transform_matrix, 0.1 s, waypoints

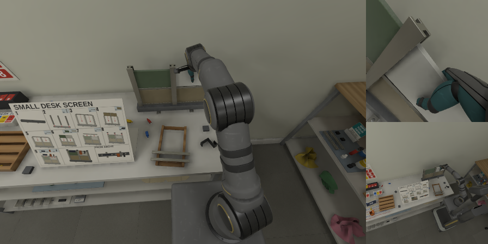R 635 70 202, 0 -11 -99, 100 -2 1, 8, tips 13 28 104, 18 48 106, 4 50 105. Base. Camera 13 155 694, 59 -4 -81, -6 -100 0
matrix: 0.016 1.000 0.004 0.635 0.994 -0.015 -0.105 0.070 -0.105 0.006 -0.994 0.202; gripper: 0.008; thumb: 0.013 0.028 0.104; index: 0.018 0.048 0.106; middle: 0.004 0.050 0.105
base: 0.000 0.000 0.000

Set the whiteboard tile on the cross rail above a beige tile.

matrix: 0.017 1.000 0.012 0.635 0.993 -0.016 -0.113 0.070 -0.113 0.014 -0.993 0.199; thumb: 0.013 0.027 0.104; index: 0.018 0.050 0.105; middle: 0.004 0.051 0.105
base: 0.000 -0.001 0.000
